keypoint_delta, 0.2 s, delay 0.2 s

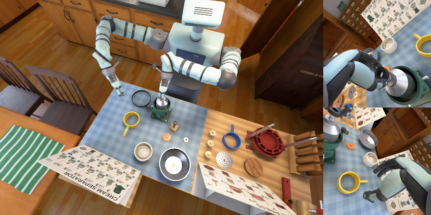R -218 689 468, 0 100 0, 43 0 -90, 48, tips 13 9 104, 20 70 105, 5 70 105. L 27 714 463, 0 100 0, 16 0 99, 24, tips 12 -21 104, 20 -58 105, 5 -57 105. Base. Camera 970, 3 88 47, 100 -3 0

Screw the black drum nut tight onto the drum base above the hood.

R501500499501500496497500505t500500500i500501500m500500500 L500504500498499486503499515t501490498i499505499m501504498 B500500500
